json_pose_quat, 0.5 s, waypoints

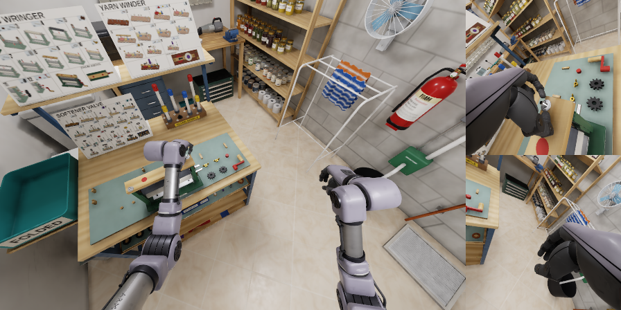R 490 -356 291, 5 -2 -100, 99 -14 5, 16, tips 15 31 124, 22 63 125, 5 62 125, -11 40 66, -27 38 59. L 667 229 216, 5 1 -100, -97 26 -5, 17, tips 15 -22 108, 22 -65 110, 5 -44 65, -12 -41 58, -27 -39 53. Base. Head 0 55. Camera 232 0 852, 57 0 -82, 0 -100 0
{"right": {"position": [0.490, -0.356, 0.291], "rotation": [0.025, 0.754, 0.656, 0.011], "gripper": 0.016, "thumb": [0.015, 0.031, 0.124], "index": [0.022, 0.063, 0.125], "middle": [0.005, 0.062, 0.125], "ring": [-0.011, 0.040, 0.066], "little": [-0.027, 0.038, 0.059]}, "left": {"position": [0.667, 0.229, 0.216], "rotation": [0.023, -0.609, 0.793, -0.012], "gripper": 0.017, "thumb": [0.015, -0.022, 0.108], "index": [0.022, -0.065, 0.110], "middle": [0.005, -0.044, 0.065], "ring": [-0.012, -0.041, 0.058], "little": [-0.027, -0.039, 0.053]}, "base": [0.000, 0.000, 0.000], "head": [0.002, 0.961]}

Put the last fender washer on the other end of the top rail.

{"right": {"position": [0.489, -0.356, 0.292], "thumb": [0.015, 0.031, 0.125], "index": [0.021, 0.062, 0.125], "middle": [0.005, 0.062, 0.126]}, "left": {"position": [0.664, 0.230, 0.242], "gripper": 0.022, "thumb": [0.015, -0.020, 0.108], "index": [0.023, -0.070, 0.110], "middle": [0.005, -0.044, 0.074], "ring": [-0.012, -0.040, 0.065], "little": [-0.027, -0.038, 0.060]}, "base": [0.001, 0.000, 0.000], "head": [0.006, 0.962]}
